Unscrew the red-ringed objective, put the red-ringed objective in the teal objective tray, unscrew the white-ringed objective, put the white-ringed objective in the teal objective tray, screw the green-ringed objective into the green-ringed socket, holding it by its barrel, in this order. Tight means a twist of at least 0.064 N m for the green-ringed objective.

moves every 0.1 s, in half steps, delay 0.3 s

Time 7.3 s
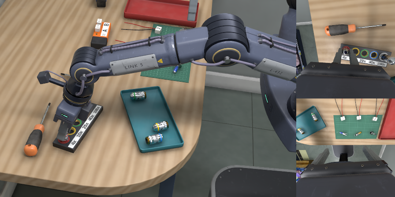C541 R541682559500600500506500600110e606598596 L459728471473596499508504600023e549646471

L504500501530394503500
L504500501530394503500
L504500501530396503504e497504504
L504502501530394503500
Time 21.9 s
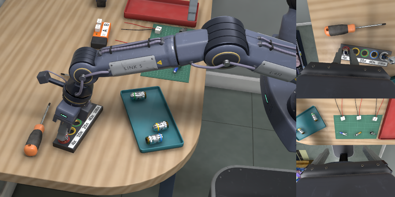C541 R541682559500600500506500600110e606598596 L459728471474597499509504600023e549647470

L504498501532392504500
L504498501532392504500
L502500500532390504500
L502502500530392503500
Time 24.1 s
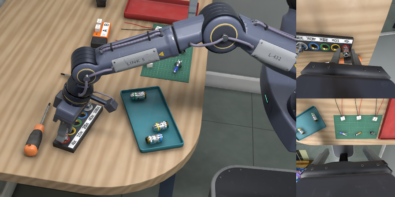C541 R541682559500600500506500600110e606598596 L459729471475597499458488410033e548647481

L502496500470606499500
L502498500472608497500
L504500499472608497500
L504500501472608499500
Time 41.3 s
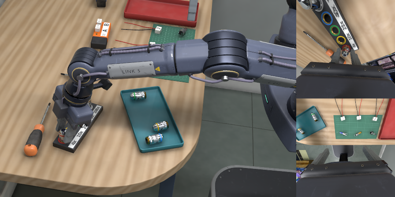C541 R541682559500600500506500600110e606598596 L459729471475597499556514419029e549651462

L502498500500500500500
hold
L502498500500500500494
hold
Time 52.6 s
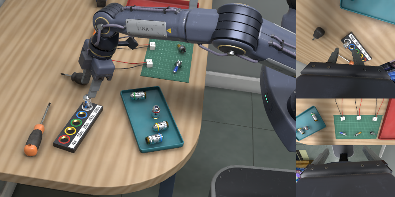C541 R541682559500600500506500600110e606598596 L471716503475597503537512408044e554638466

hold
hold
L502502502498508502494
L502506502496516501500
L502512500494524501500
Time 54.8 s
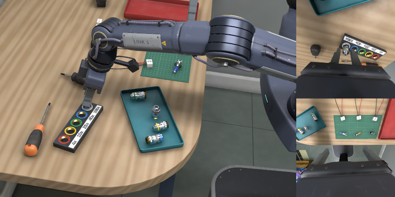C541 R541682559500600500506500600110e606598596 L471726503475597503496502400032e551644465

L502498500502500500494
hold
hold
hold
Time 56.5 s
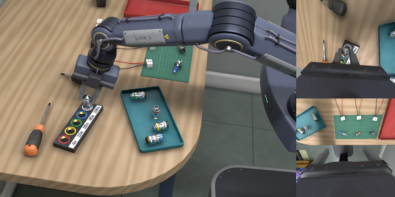C541 R541682559500600500506500600110e606598596 L471725503475597504597525501025e552639471

L500502502527400497500e502498514
L500502500527396497500
L502502500527396497500
L502502500527396499500
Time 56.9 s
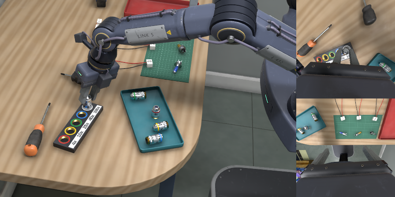C541 R541682559500600500506500600110e606598596 L471725503475597504561513578024e553637476

L502500500527398499504
L502500500529396497500
L500498500529398497500
L500500500529398497504
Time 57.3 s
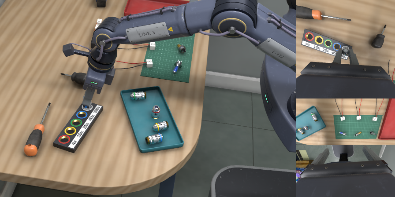C541 R541682559500600500506500600110e605598596 L471726503474597503497496600023e554635480

L500500500529398499500
L500500500531398499500
L500500500531398499500
L500500500529398499504
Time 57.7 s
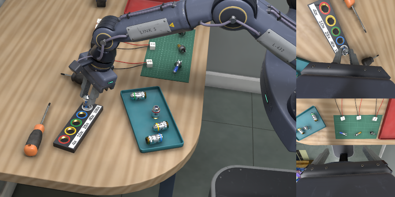C541 R541682559500600500506500600110e606598596 L471725503475597502422479560024e555634488

L500502500526396501500
L500502500527396499500
L502502500527398499500
L502502500525404498510
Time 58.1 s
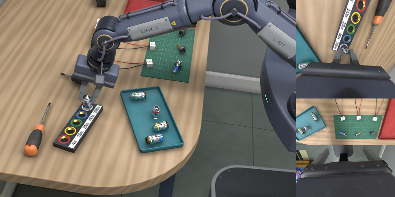C541 R541682559500600500506500600110e606598596 L471725503476597503403476494025e555634491

L502502500516436499508
L500498498506474501500
L502498498
L502498498500500500500
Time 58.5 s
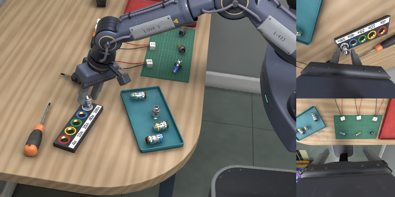C541 R541682559500600500506500600110e605598596 L471726503475597503432485428035e556634497

hold
hold
hold
hold
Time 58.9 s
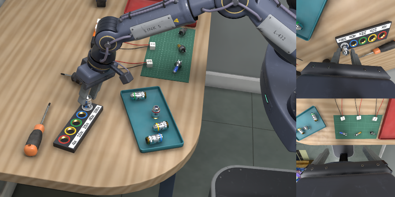C541 R541682559500600500506500600110e606598596 L471726503475597503436486424032e556634498

L502498500487546502500
L502498500477590504500
L502498500473606503500
L502498498471606503500e494502466
L502498500471610505500
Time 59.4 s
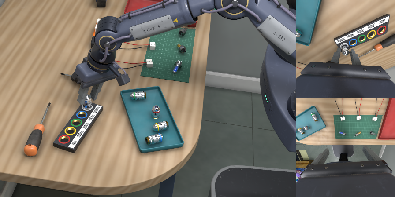C541 R541682559500600500506500600110e606598596 L471726503474597503421481442032e556634497

L502498498473606503500
L504500501471606503500
L502498500471608503500
L502498500473606503500
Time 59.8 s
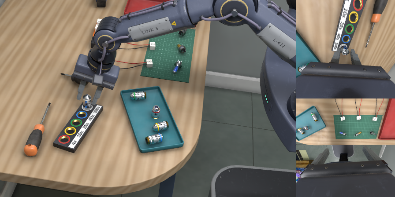C541 R541682559500600500506500600110e606598596 L471726503474597503408475530032e555634489

L502498500473608503500
L502498498471608505500
L502498498471610505500
L502498500471606503500
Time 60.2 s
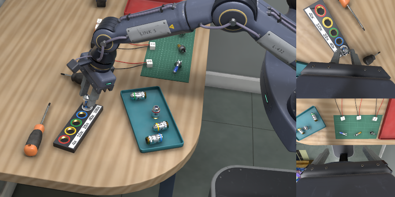C541 R541682559500600500506500600110e606598596 L471726503474597504451484586032e554634484

L502500500471606503500
L502500502473606503500
L502500500471608503500
L502498500471608505500
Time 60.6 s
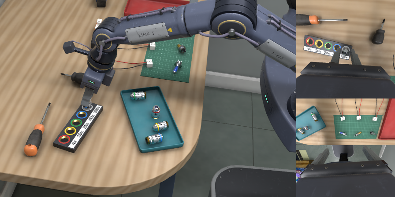C541 R541682559500600500506500600110e606598596 L471726503474597503538507592032e553636478

L502498500473606505500
L502498498473606503500
L502498498471606503500
L502498500471606505500
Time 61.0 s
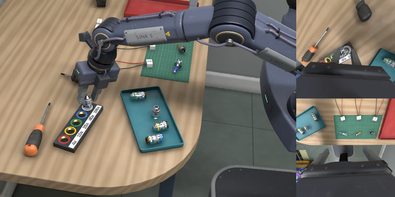C541 R541682559500600500506500600110e606598596 L471726503474597504588522542032e553638475

L502498500473606505500
L502498500471608503500
L502498500471610503500
L502498500473606503500
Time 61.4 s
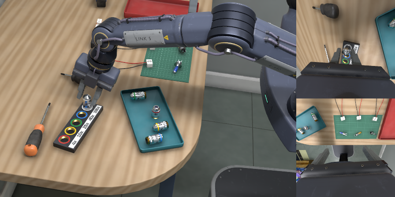C541 R541682559500600500506500600110e606598596 L471726503474597504589525462032e552640470

L502500498473606505500
L502500500471606505500e495520483
L502498500473602503494
L502498500483566503500
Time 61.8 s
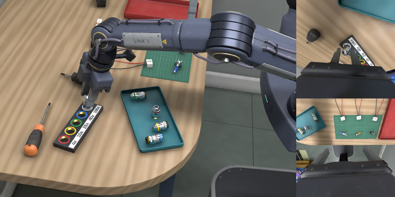C541 R541682559500600500506500600110e606598596 L471726503475597504532512406032e551643467

L504498501493528503500
L504498501498506500494
hold
L502498500500500500494
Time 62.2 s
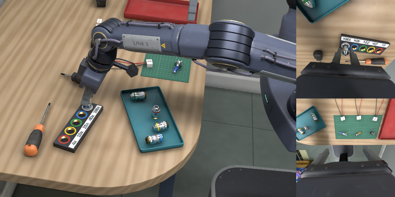C541 R541682559500600500506500600110e606598596 L471726503474597504473496404026e551645464

hold
hold
hold
L502498500510454500500
L502498500523410498500
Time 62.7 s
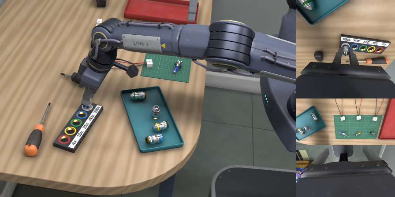C541 R541682559500600500506500600110e606598596 L471726503475597504472497404023e551646463

L502498500529394497500
L502498500531394497500
L502496500531392497500
L502498500531392497504
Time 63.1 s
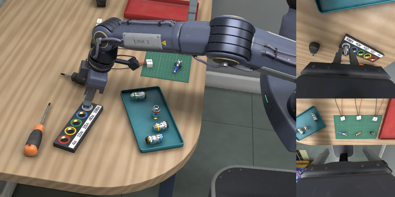C541 R541682559500600500506500600110e606598596 L471726503475597502524509403023e551643466

L500498500531392499500
L500500500531392499500
L500500500531394499500
L500500500531390499504
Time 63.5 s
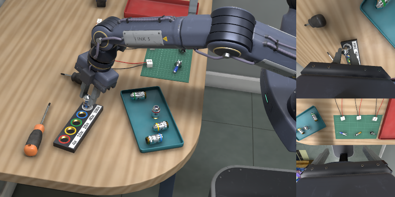C541 R541682559500600500506500600110e606598596 L471726503475597503586523455025e552640470

L502500500527394499500
L502500500527392499500
L502500500529392497500e502494514
L502500500529392497500
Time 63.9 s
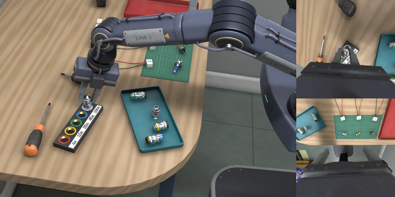C541 R541682559500600500506500600110e606598596 L471726503475597504591522535025e553638474

L502502500529392497500
L504500501527394497504
L504500501527394497500
L504500501529394495504
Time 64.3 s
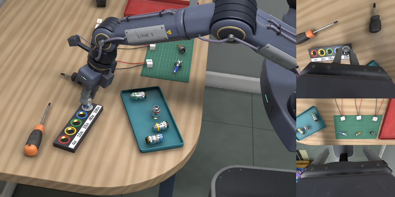C541 R541682559500600500506500600110e605598596 L471726503474596504536506593023e553636477

L502498500531394495500
L502498500531392497500
L502500500531392497504
L502500500531394497500
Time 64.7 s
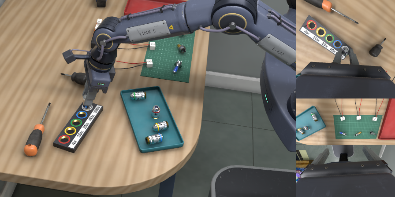C541 R541682559500600500506500600110e605598596 L471726503474597503468489594024e554634482

L502502500531392499500
L502502502531392499500
L502502500531392499500
L502502500529394499504
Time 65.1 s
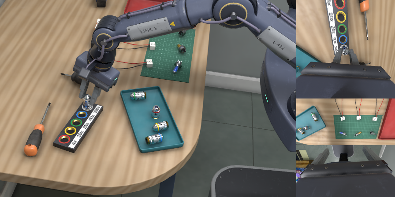C541 R541682559500600500506500600110e605598596 L471725503476597502407476529025e555634489

L502502500527394499500
L502502500525400498510
L502502500516434499508
L502498500508472499500
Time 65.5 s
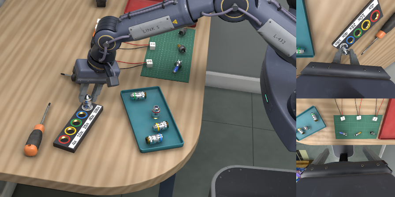C541 R541682559500600500506500600110e605598596 L471725503475597503417480448024e556634495

hold
hold
hold
hold
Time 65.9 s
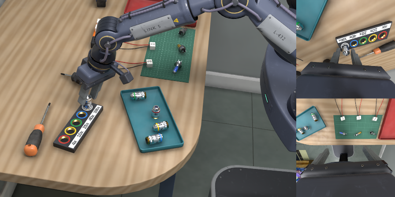C541 R541682559500600500506500600110e605598596 L471726503475597504436486424034e556634498

hold
L502498498487544502500
L502498498477590504500
L502498500473606503500
L502498500471608505500e494502466
L502498500471608505500
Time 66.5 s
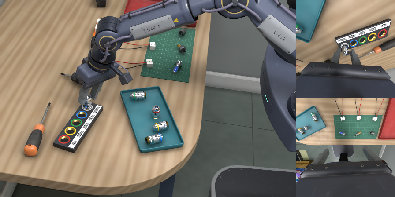C541 R541682559500600500506500600110e606598596 L471726503475597503427483434032e556634497

L502498498471608503500
L502498500471608503500
L502498500473606503500
L502500498473606503500
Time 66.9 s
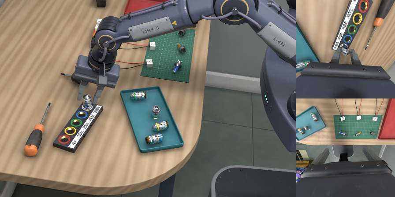C541 R541682559500600500506500600110e606598596 L471726503474597503406474521032e555633488

L502498498471608503500
L502498500471606503500
L502498500471608505500
L502500500473608505500
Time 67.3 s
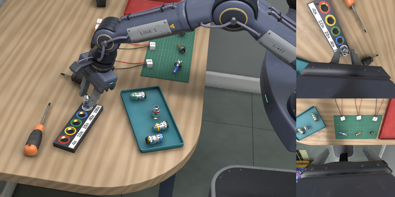C541 R541682559500600500506500600110e606598596 L471726503474597503452484586032e554634483

L502498500473608503500
L502498500471604503500
L502500500471608505500
L502500500471610503500
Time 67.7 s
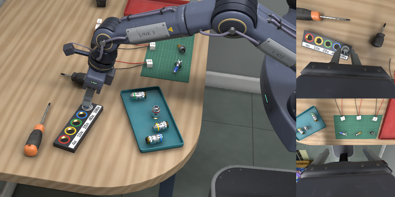C541 R541682559500600500506500600110e606598596 L471726503474596504529504596032e554636477

L502498500471608503500
L502498500471606505500
L502498500471608505500
L502498498471608503500
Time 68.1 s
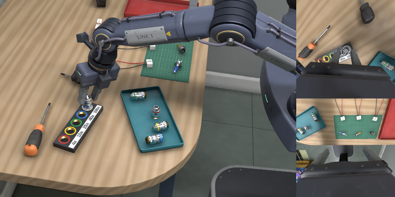C541 R541682559500600500506500600110e606598596 L471726503475597504588521542032e553638473

L502498500473606503500
L502498500473608503500
L502498500471608505500
L502498498471608505500
